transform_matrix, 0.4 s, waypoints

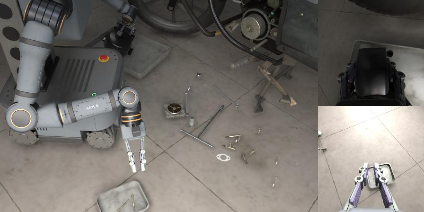R 350 -439 250, 17 -62 -77, -97 -26 0, 15. L 176 590 98, -22 58 -78, 88 -23 -42, 69. Camera 441 -1080 1190, -3 70 -72, 100 5 1
right matrix: 0.201 -0.965 0.166 0.350 -0.742 -0.261 -0.617 -0.439 0.639 0.001 -0.769 0.250; gripper: 0.015
left matrix: 0.429 0.875 -0.224 0.176 0.780 -0.234 0.580 0.590 0.456 -0.424 -0.783 0.098; gripper: 0.069

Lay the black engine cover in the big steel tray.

right matrix: 0.201 -0.965 0.167 0.350 -0.743 -0.262 -0.617 -0.439 0.639 0.000 -0.769 0.250
left matrix: 0.354 0.929 -0.106 0.158 0.845 -0.269 0.462 0.605 0.401 -0.253 -0.880 0.072; gripper: 0.059
